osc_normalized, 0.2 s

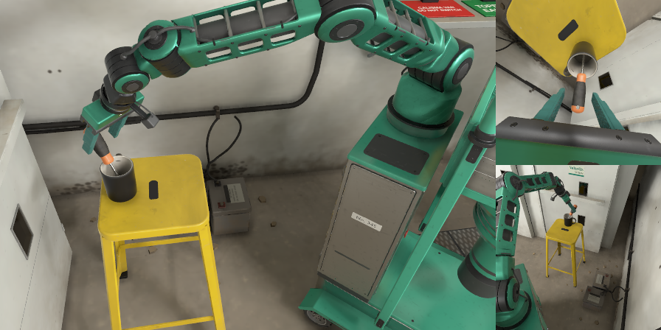R 845 565 809, 50 0 -87, 1 100 0, 68. Camera 157 1019 1452, 38 -63 -68, -83 -56 6

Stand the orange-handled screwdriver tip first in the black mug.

[-0.066, 0.006, 0.129, 0.000, 0.000, 0.000, -0.06]
